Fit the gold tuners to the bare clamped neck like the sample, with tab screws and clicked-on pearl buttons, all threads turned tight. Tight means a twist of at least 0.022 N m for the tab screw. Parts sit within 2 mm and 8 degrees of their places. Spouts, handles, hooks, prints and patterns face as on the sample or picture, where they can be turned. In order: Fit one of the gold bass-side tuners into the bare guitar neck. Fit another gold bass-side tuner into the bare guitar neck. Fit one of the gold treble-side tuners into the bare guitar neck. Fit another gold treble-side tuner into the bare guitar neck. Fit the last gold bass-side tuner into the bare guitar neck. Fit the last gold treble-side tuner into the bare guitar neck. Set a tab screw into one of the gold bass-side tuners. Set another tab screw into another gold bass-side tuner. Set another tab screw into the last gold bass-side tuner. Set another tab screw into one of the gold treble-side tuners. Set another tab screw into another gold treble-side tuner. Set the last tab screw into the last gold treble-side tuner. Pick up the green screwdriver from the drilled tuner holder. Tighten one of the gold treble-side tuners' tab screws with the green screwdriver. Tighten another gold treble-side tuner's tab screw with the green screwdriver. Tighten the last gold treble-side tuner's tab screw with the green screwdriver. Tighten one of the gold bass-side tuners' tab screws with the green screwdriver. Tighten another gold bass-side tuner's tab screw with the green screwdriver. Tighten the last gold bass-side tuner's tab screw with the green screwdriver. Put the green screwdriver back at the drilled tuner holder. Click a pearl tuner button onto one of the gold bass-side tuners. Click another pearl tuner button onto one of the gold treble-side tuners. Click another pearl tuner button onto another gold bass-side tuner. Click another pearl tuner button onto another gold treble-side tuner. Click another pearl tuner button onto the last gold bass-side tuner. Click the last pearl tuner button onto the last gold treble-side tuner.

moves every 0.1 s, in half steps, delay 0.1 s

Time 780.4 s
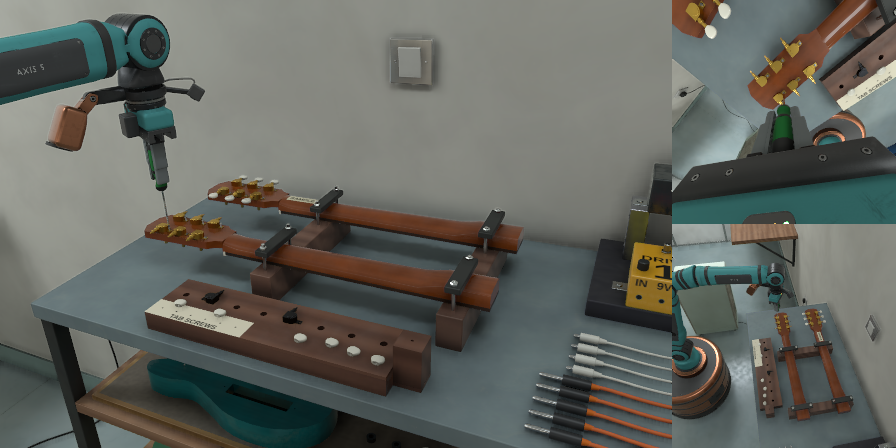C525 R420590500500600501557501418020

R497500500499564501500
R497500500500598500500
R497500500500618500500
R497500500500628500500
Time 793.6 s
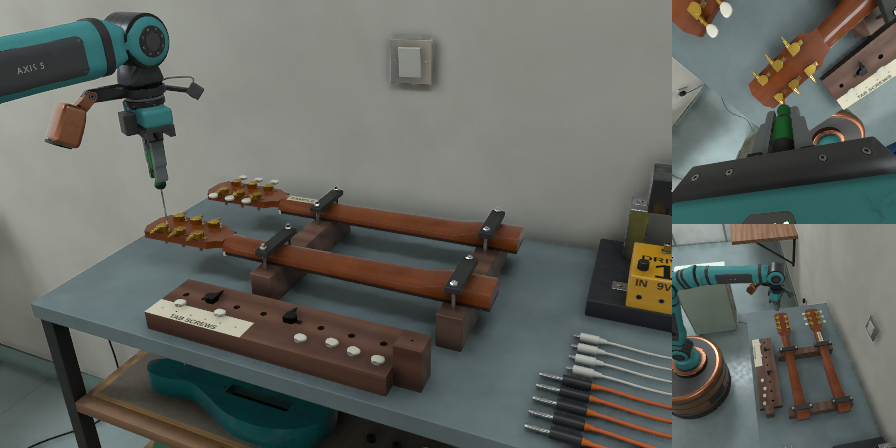C525 R420589501500600500557500418020

hold
R500498497
R502500496
R502504496
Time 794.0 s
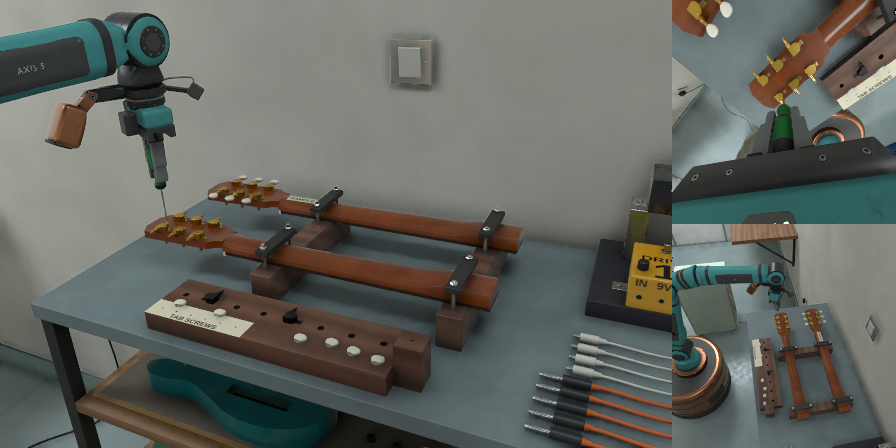C525 R420590501500600500558500418020

R500506497
R499506499
hold
hold
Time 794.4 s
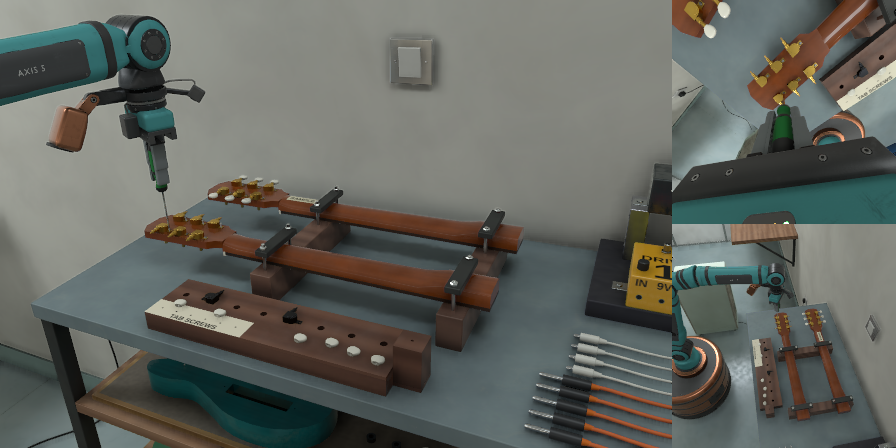C525 R420591501500600500558500418020

R497502500500530500500
R497502500500566500500
R497502500500600500500
R497502500501616501500
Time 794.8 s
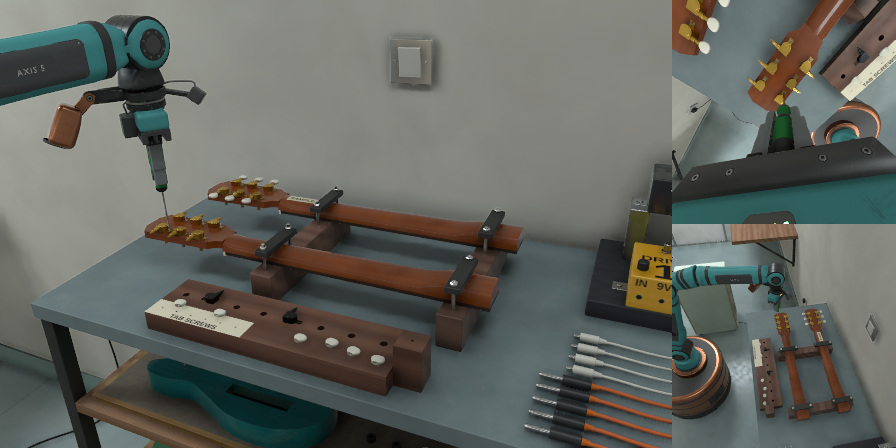C525 R420591501500600500527500404020

R499502499501626501500
R499502499501630501500
R499502499501630501500
R499502499500630500500
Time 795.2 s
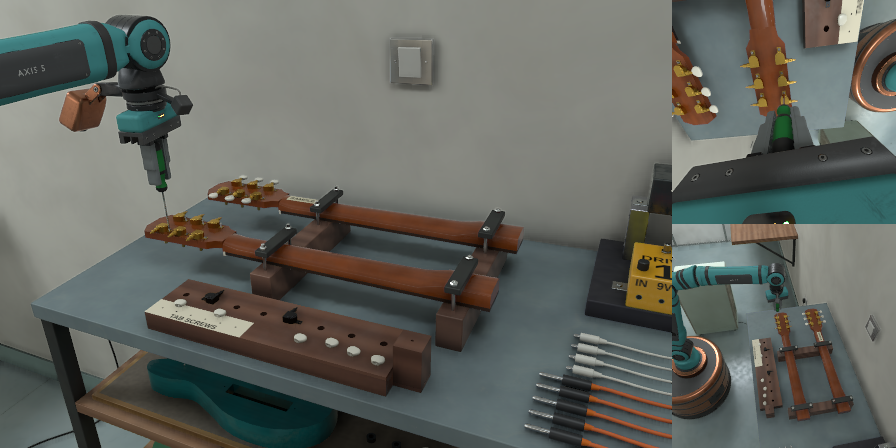C525 R420591501500600500448500414020

R499502499500630500500
R499502499500630500500
R499502499500630500500
R499502499499630499500
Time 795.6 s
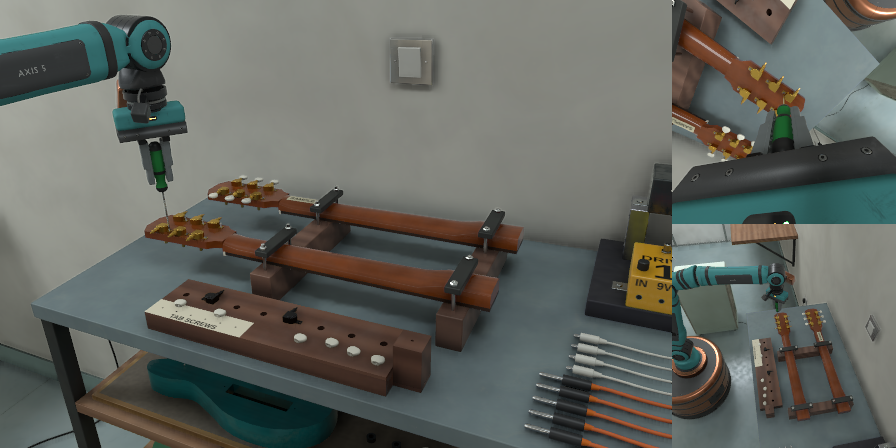C525 R420591501500600500402500480020

R499502499499630499500
R499502499499632499500
R497502497500632500500
R497502497499630499500
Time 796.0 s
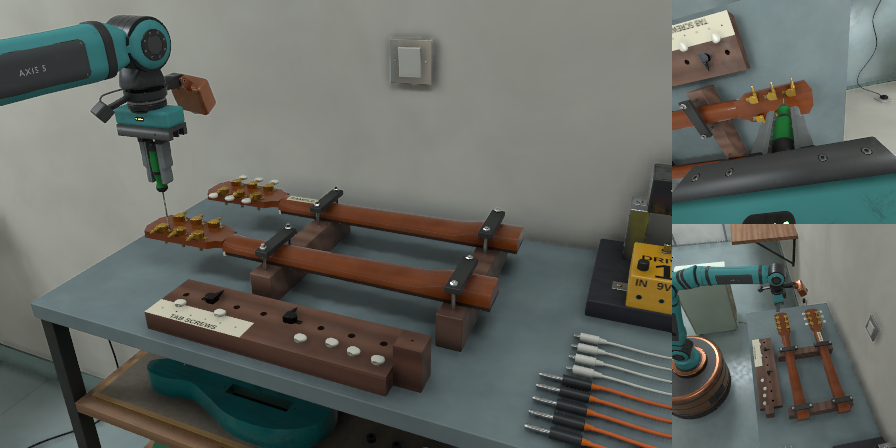C525 R421591501500600500420500560020

R497502497499630499500
R499502499497630500500
R499502499499630501500
R497502497499630501500
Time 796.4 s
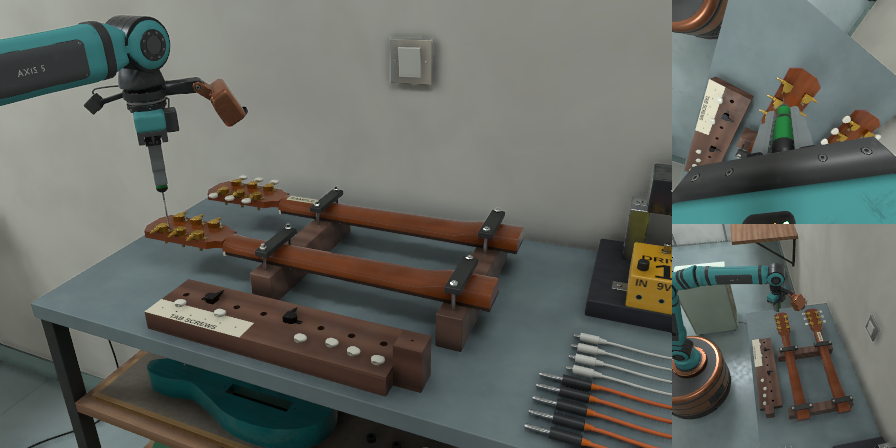C525 R421591501500600500490500599020

R497502497499630501500
R496502498499630501500
R496502498499630501500
R496502498499630501500
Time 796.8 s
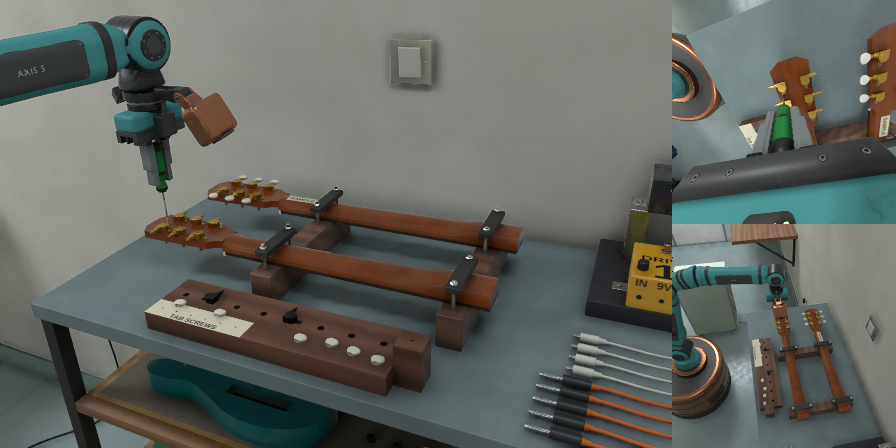C525 R421591501500600500566499575020

R497502500499632501500
R497502500498628504500
R497502500498616504500
R497500500500596503500
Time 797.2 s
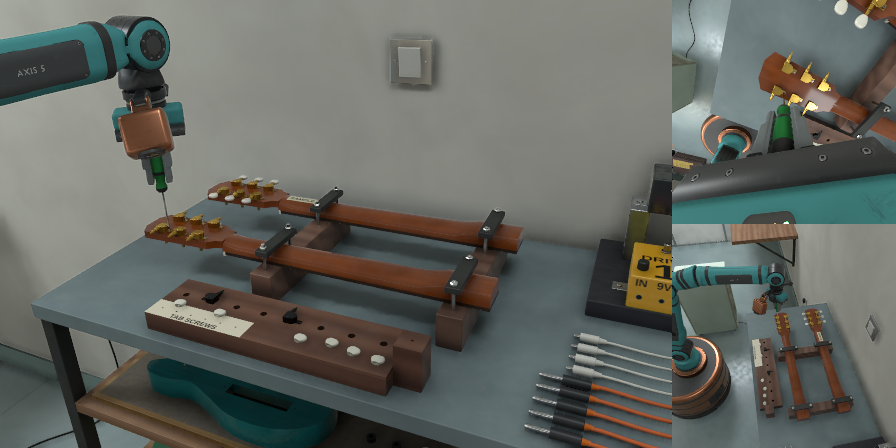C525 R420591501500600500600500504020

R496494498499562501500
R496488498499524501500
R497488497501476501500
R499492499501436501500
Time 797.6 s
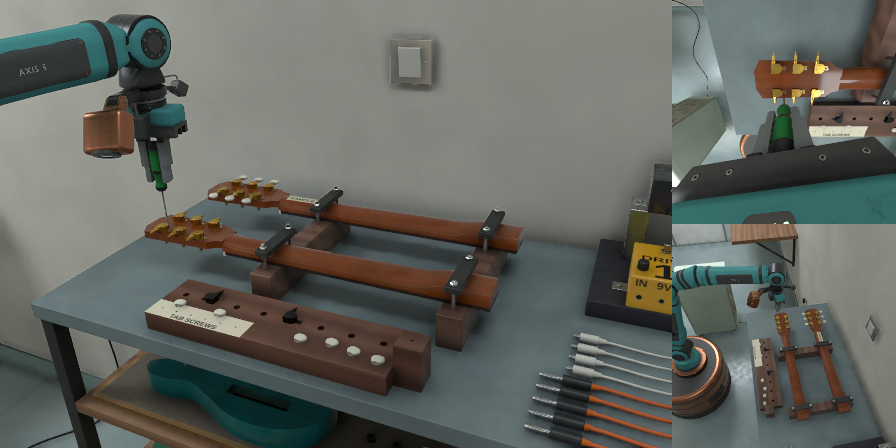C525 R420590501499600500599501483020

R499496499500404500500
R499498499500386500500
R499496499501376499500
R499496499501372499500
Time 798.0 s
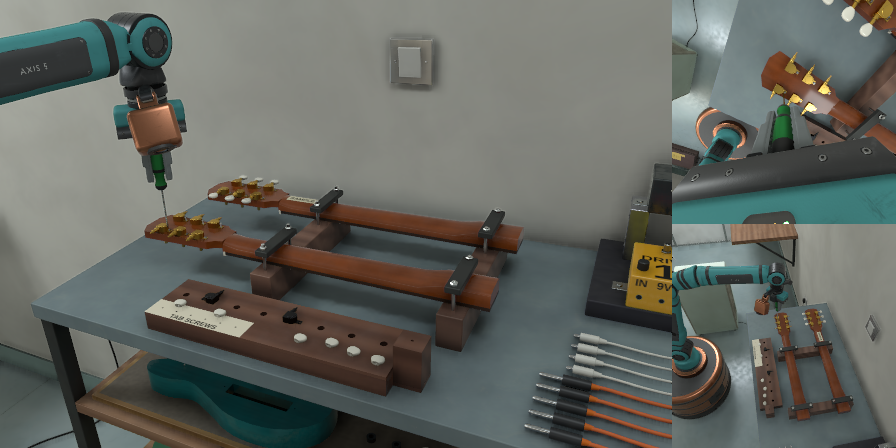C525 R420590501499600499587501549020

R497496500501370499500
R497498500501370499500
R497498500501370499500
R499496499501372499500
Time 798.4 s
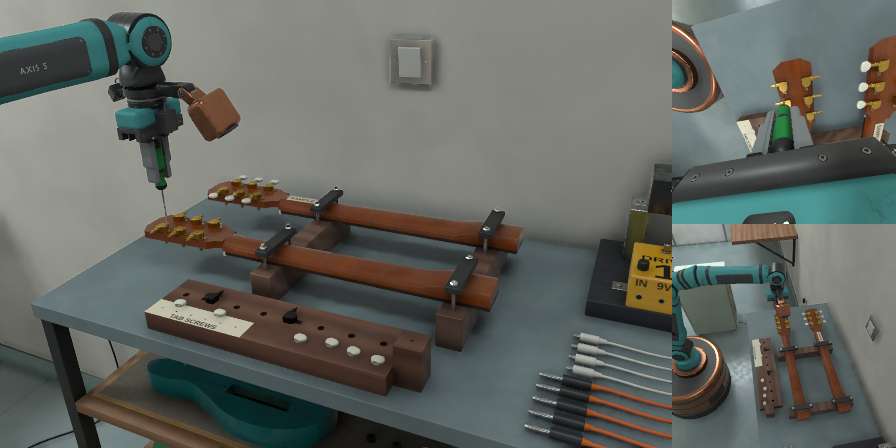C525 R420590501500600499522501597020

R497496500500372500500
R497498500500372500500
R497498500500370500500
R499498499501370501500
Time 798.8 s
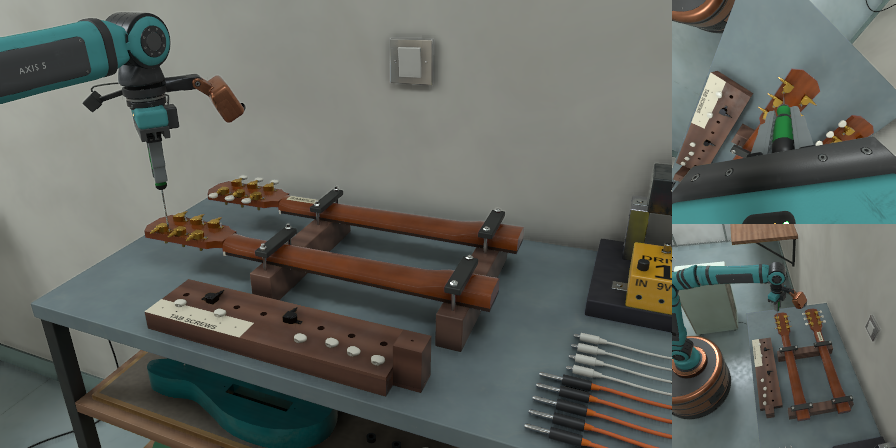C525 R420590501501600499443501582020

R497496497501370501500
R499498499501372501500
R496496498500372500500
R497498500500372500500
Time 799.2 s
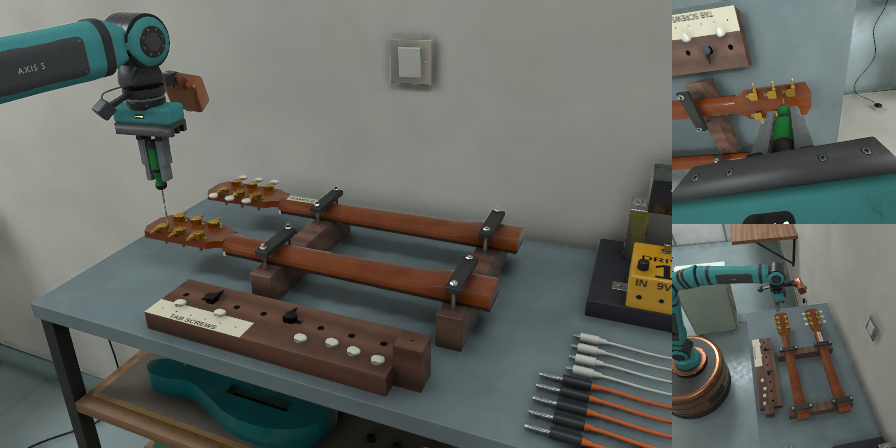C525 R420590501501600500401501513020

R496498498500370500500
R499498499501370501500
R497496497501370501500
R499496499500372500500
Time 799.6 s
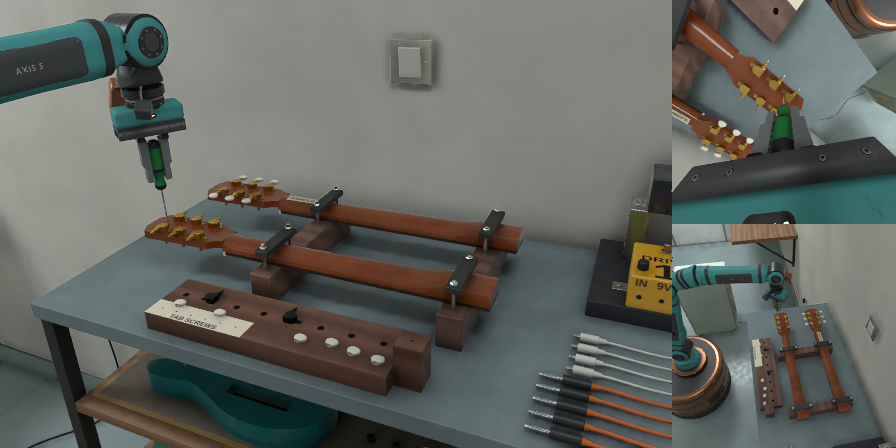C525 R420590501500600501424501435020

R497498500500372500500
R497498500499372501500
R497498500499370501500
R497498497499372499500
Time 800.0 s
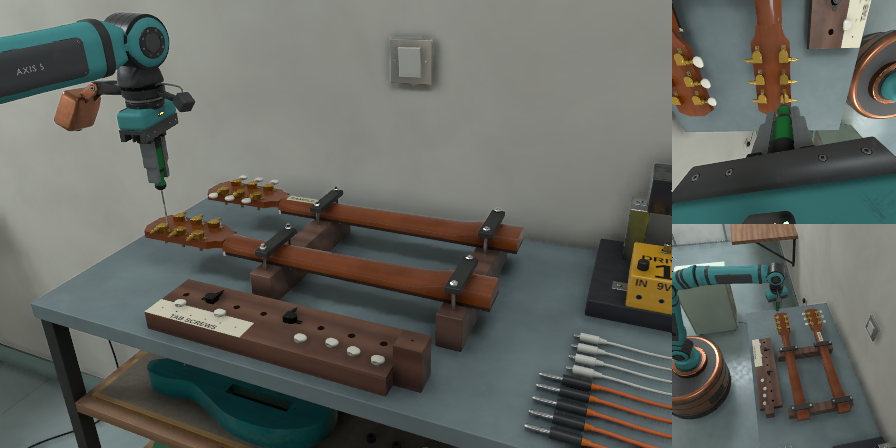C525 R420590501499600501496501400020

R497498497499386499500
R497496497499406499500
R497496500500440500500
hold
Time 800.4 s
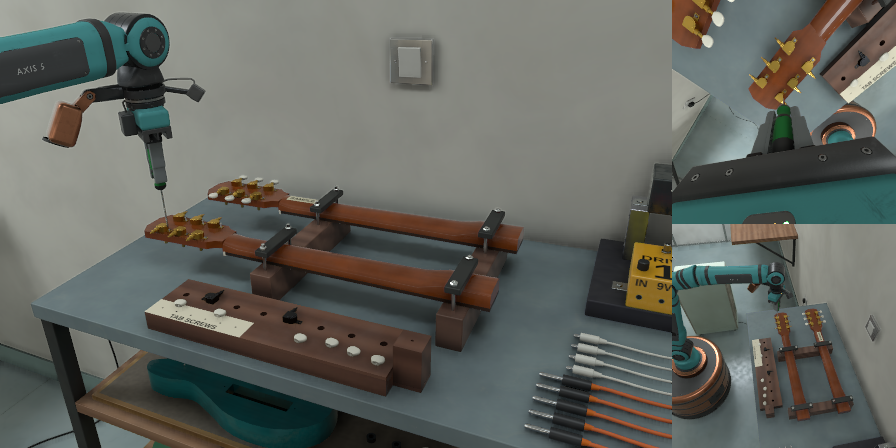C525 R420590501500600500555501417020

hold
hold
R499498499
hold
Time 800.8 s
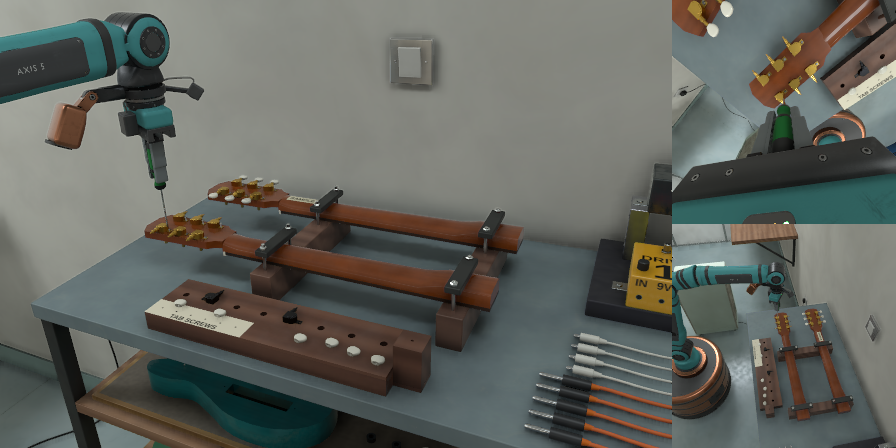C525 R420590501499600500558501418020

hold
R502498496
R503500494
R502504496
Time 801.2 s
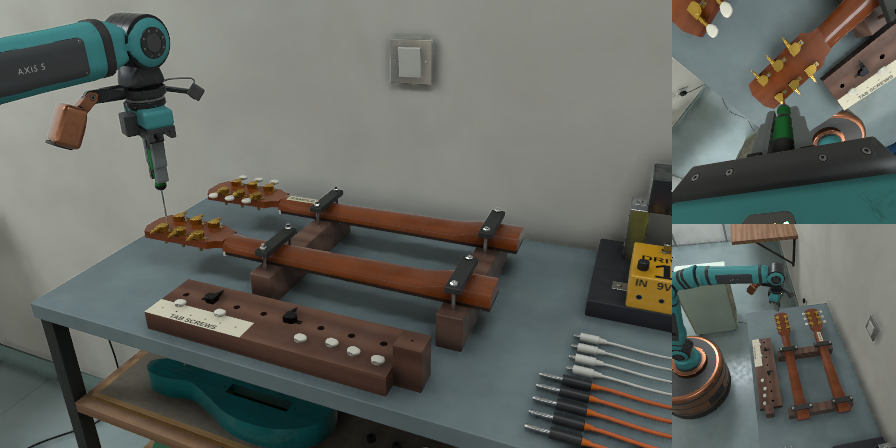C525 R420590501499600500557501418020

R500506497
R499504499
hold
hold
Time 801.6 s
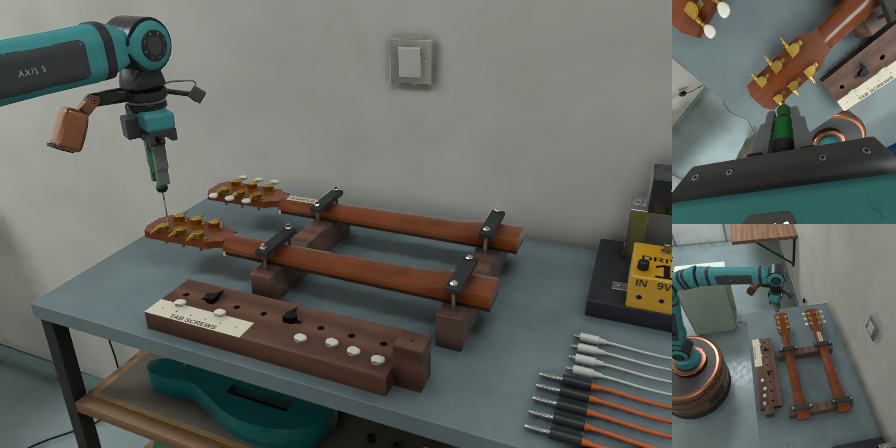C525 R420591501499600501557501418020

R497502500500530500500
R497502500500564500500
R497502500500598500500
R497502500500618500500
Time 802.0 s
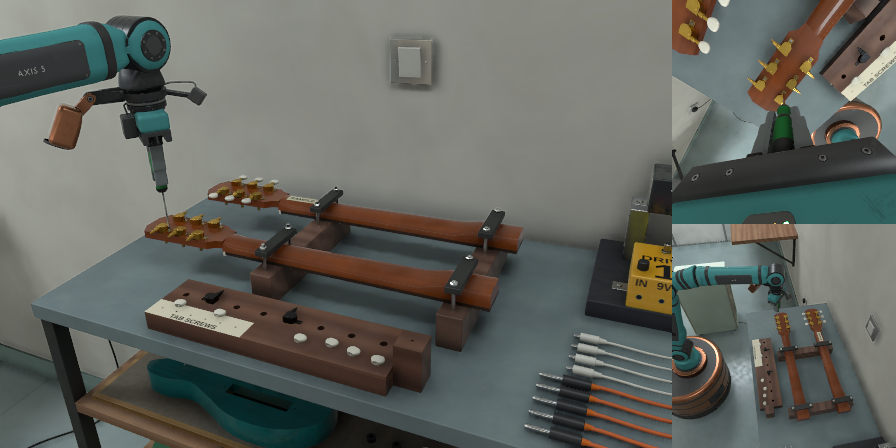C525 R420591501500600500527500404020

R497502500500628500500
R497502500500630500500
R499502499501630501500
R499502499501630501500
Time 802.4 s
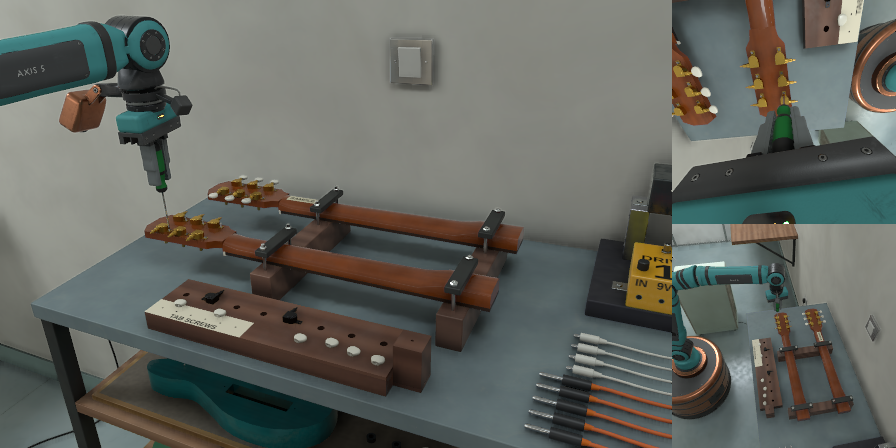C525 R420591501500600500448500414020

R499502499500630500500
R499502499500630500500
R499502499500630500500
R499502499500630500500
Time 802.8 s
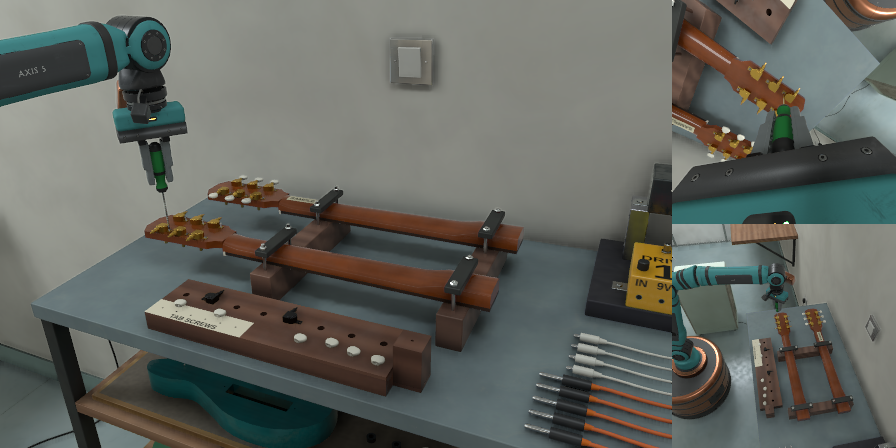C525 R420591501500600501402500481020

R499502499499630499500
R499502499499630499500
R497502497499630499500
R497502497499630499500
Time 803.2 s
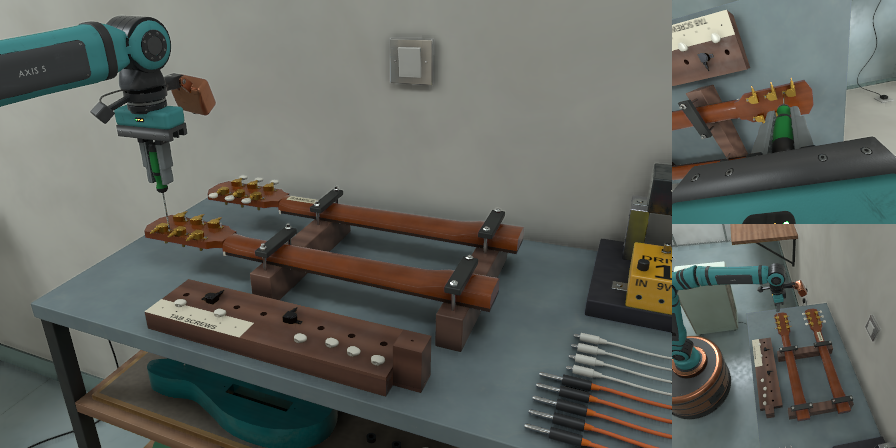C525 R421591501500600500419500559020

R499502499499632499500
R499502499499632501500
R499502499499630501500
R497502497499630501500
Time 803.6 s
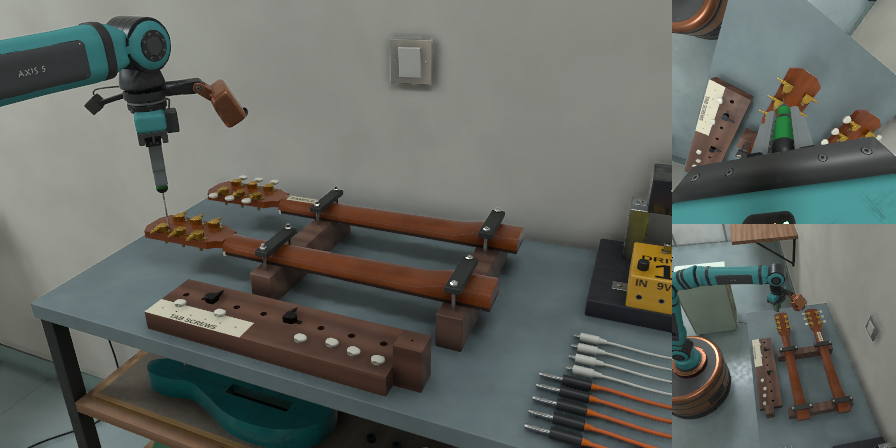C525 R421591501500600500490500599020

R496502498497630500500
R496502498497630500500
R496502498499630501500
R497502497499630501500
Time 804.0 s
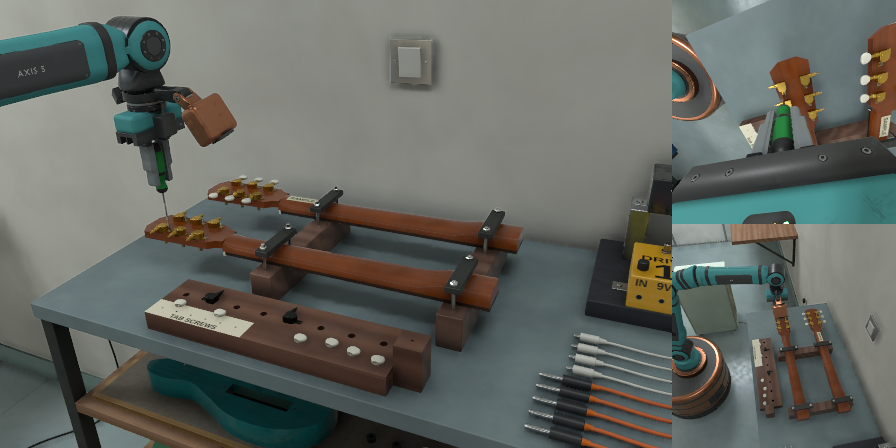C525 R420591501501600500567499575020

R497502497500630503500
R497502500500628503500
R497502500499616501500
R497500500499598501500
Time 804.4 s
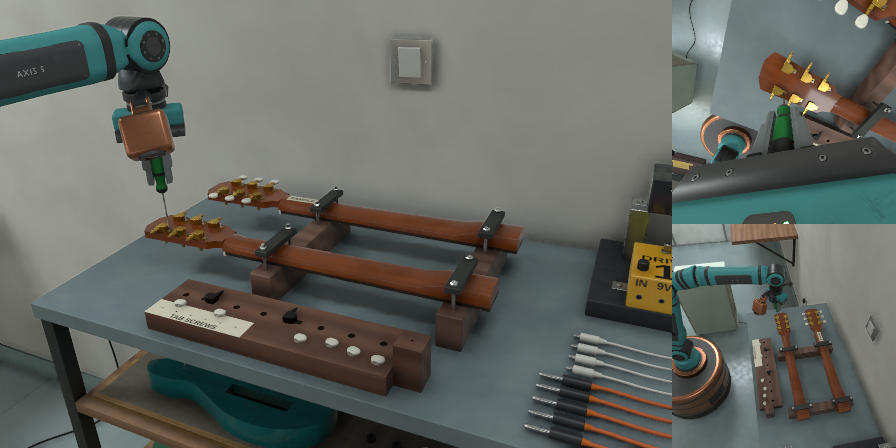C525 R420591501501600500600499504020

R497494500500562503500
R499488499500522503500
R499488499500476503500
R499492499500438500500
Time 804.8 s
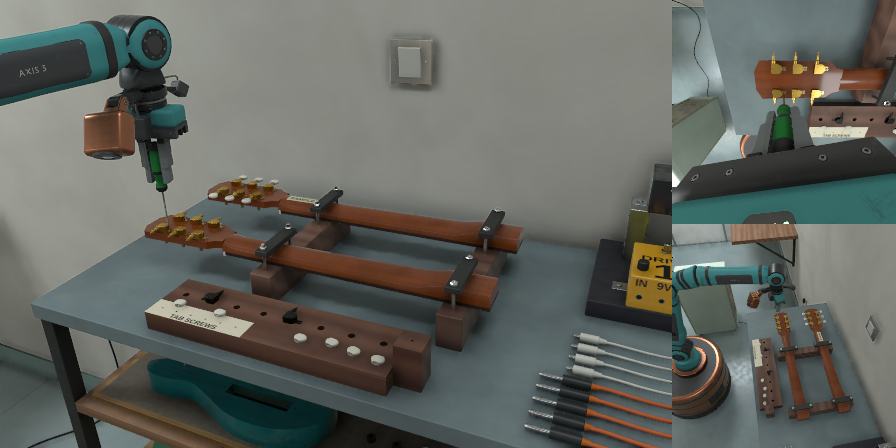C525 R420590501499600500599501483020

R497496500500404500500
R496496498501384499500
R497496500501374499500
R499498499501372499500
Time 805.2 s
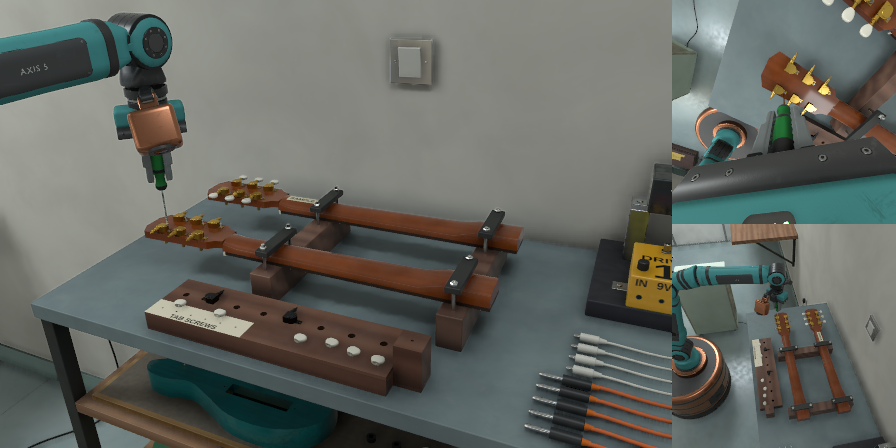C525 R420590501499600500587501549020

R499498499501372499500
R499498499501372499500
R496496498501372499500
R497496500501370499500
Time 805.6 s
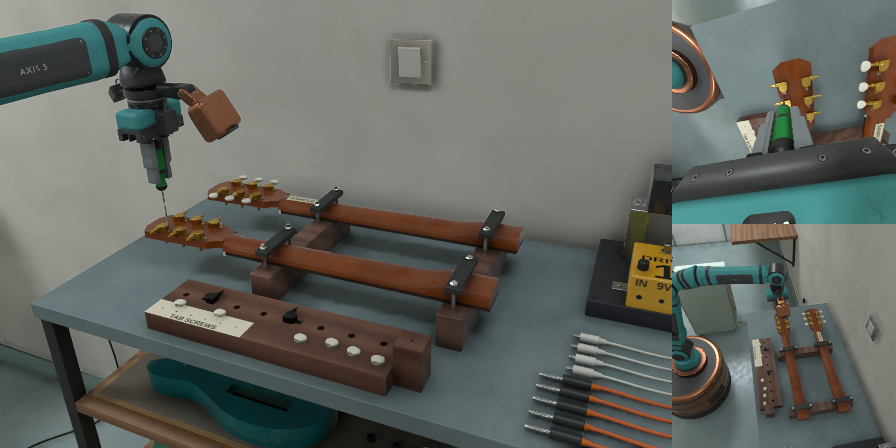C525 R420590501500600499523501597020

R497498500500370500500
R499498499500370500500
R499498499500372500500
R497496500501372499500
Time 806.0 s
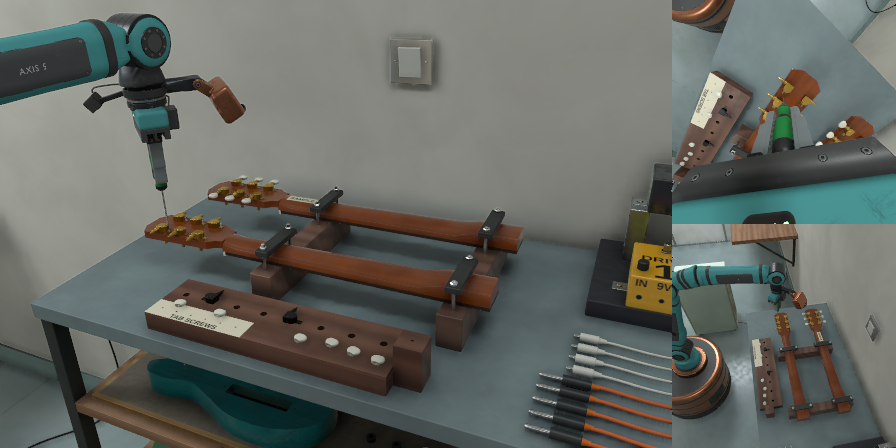C525 R420590501500600499443501582020

R497496500503372500500
R496496498501370501500
R497498497500370500500
R497498500500370500500
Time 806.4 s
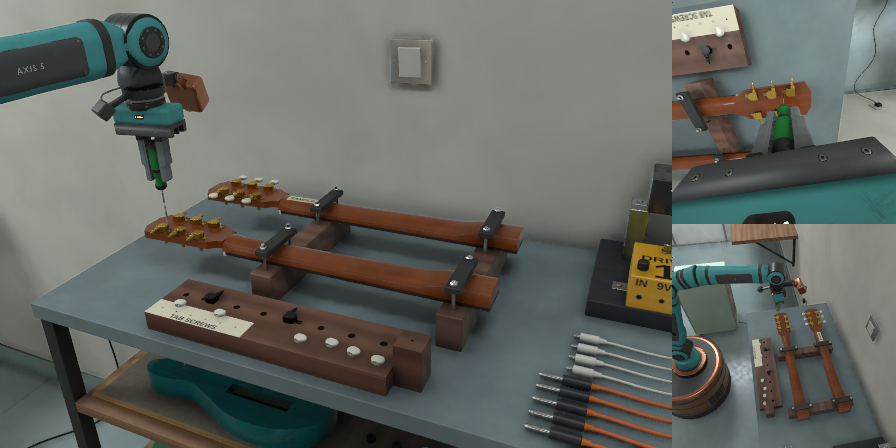C525 R420590501501600500401501513020

R497498500500372500500
R497498500499372501500
R497498497499372501500
R497496497500370500500
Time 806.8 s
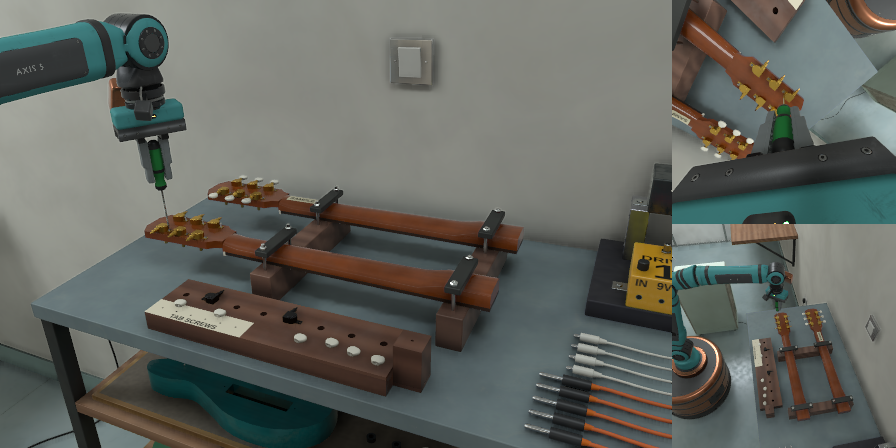C525 R420590501501600500423501436020

R497496497500370500500
R499496499500370500500
R497498500499372501500
R497498500499374501500
